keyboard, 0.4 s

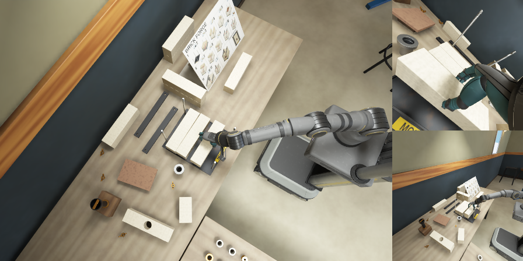R 57 1139 262, -3 100 -5, -85 0 53, 51, tips 14 5 105, 18 69 106, 4 69 106. Base. Camera 1243, 0 96 27, 100 0 0

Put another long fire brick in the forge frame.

> f2 x15
